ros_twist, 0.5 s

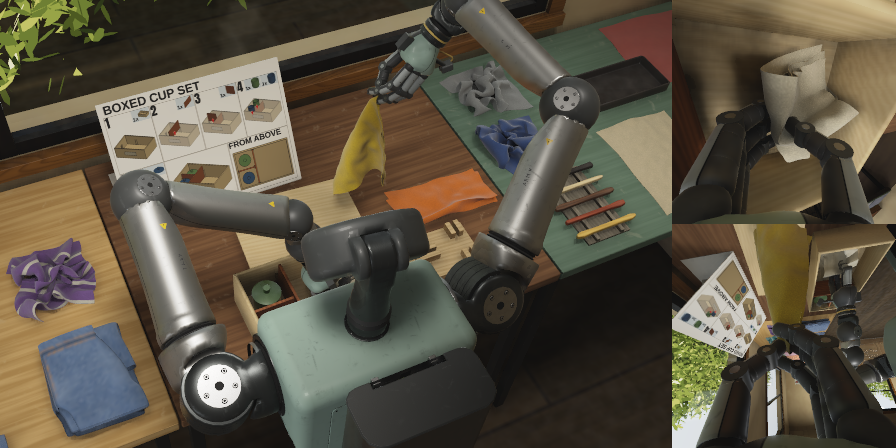R 567 -291 383, 1 64 -77, -100 4 2, 0, tips 0 -6 145, 23 -3 145, 0 10 150, -23 -3 145. L 361 -118 52, 1 -34 -94, 1 -94 34, 1, tips 0 9 143, 23 -7 145, 0 -10 146, -23 -6 145. Base. Camera -525 382 1554, 55 -30 -78, -42 -91 5

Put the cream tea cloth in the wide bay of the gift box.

right_twist: {linear: {x: 0.000, y: 0.000, z: 0.000}, angular: {x: 0.00, y: 0.00, z: 0.00}}
right_gripper: {position: 0.000}
right_thumb: {thumb_x: 0.000, thumb_y: 0.000, thumb_z: 0.000}
right_index: {index_x: 0.000, index_y: 0.000, index_z: 0.000}
right_middle: {middle_x: 0.000, middle_y: 0.000, middle_z: 0.000}
right_ring: {ring_x: 0.000, ring_y: 0.000, ring_z: 0.000}
left_twist: {linear: {x: -0.001, y: 0.028, z: -0.022}, angular: {x: 0.05, y: 0.00, z: 0.00}}
left_gripper: {position: 0.000}
left_thumb: {thumb_x: 0.000, thumb_y: 0.000, thumb_z: 0.000}
left_index: {index_x: 0.000, index_y: 0.000, index_z: 0.000}
left_middle: {middle_x: 0.000, middle_y: 0.000, middle_z: 0.000}
left_ring: {ring_x: 0.000, ring_y: 0.000, ring_z: 0.000}
cmd_vel: {linear: {x: 0.000, y: 0.000}, angular: {z: 0.000}}
